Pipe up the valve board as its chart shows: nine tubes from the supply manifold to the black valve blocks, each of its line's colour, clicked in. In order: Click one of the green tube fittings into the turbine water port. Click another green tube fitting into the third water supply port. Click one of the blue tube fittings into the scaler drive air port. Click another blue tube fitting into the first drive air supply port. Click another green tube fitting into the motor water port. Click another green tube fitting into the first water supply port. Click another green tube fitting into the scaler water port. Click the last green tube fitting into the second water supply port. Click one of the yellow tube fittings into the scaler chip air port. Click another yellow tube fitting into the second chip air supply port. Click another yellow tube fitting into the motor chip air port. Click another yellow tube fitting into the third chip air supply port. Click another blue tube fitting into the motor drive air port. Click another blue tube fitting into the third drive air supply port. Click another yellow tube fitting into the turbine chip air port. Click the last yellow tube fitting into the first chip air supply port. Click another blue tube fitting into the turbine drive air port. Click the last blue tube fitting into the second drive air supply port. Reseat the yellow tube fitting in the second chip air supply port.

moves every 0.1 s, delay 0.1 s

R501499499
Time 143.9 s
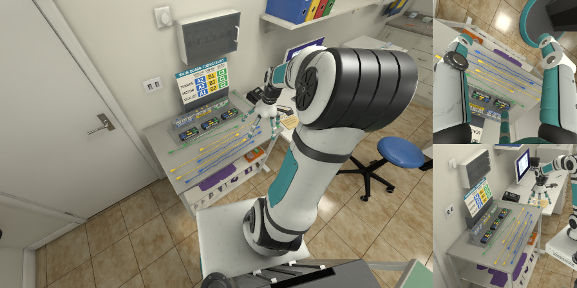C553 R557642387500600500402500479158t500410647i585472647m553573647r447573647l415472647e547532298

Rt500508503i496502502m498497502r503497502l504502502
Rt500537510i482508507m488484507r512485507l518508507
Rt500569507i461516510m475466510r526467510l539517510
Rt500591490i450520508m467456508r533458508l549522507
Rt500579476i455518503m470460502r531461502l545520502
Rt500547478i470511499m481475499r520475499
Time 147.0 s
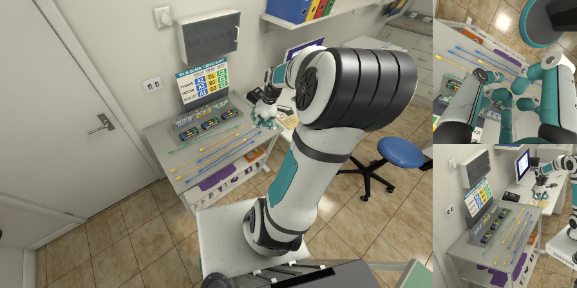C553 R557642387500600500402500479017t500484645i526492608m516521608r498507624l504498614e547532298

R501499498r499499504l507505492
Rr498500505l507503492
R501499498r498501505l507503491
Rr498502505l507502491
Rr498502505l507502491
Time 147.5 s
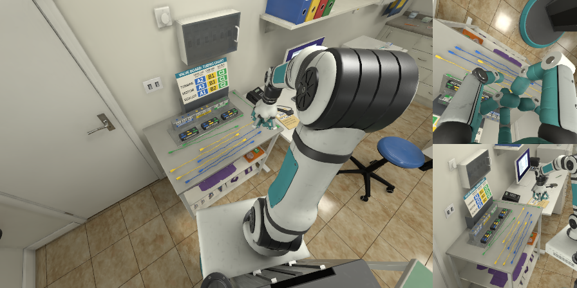C553 R557642387500600500402500479018t500484645i526492608m516521608r496506631l512504604e547531298

Rr498503505l506502492 B500499501
Rr498503505 B504495504
R501499499r498503505 B509487511
Rr498503505 B515478519
Rr498503505 B521469525
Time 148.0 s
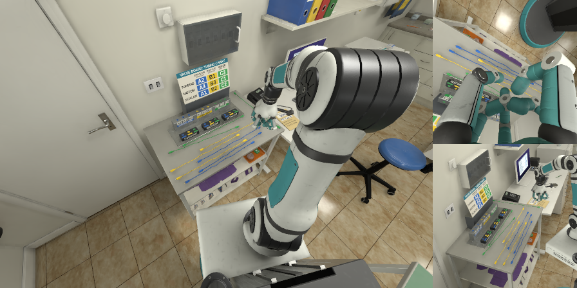C553 R557641387500600500402500479021t500484645i526492608m516521608r493510638l520507593e548531299

Rr498504505 B527462531
Rr497504505 B531456536
Rr498504503 B535452540
B537449544
Rr499501501 B538448545
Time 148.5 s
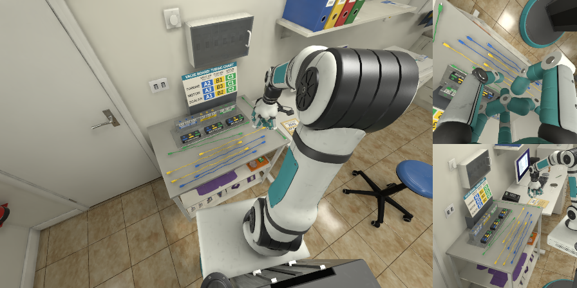C553 R557642387500600500402500479025t500484645i526492608m516521608r489515646l520507593e547531298

B538447545
B538448544
B536451542
B532455538
B528461533
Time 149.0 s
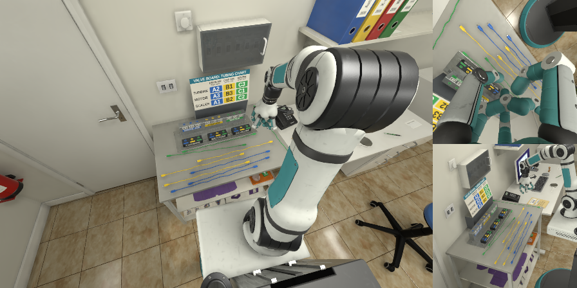C554 R557642387500600500402500479026t500484645i526492608m516521608r488517647l520507593e547531299

B523467528
B518475522
B512483514
B505492507
hold
